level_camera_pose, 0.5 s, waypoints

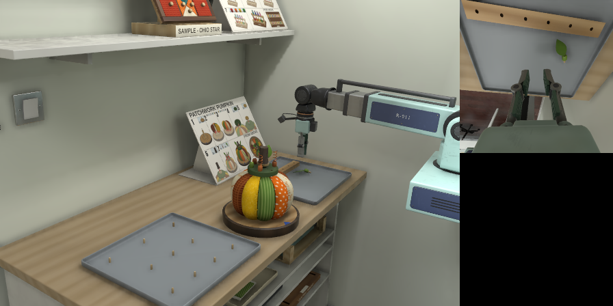R 295 542 1656, 0 100 0, 42 0 91, 27. Base. Camera 661, 1 32 95, 100 -2 0
R574636664500600500542500591027 B500500500

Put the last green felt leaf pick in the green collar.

R583652682500600500515500599027
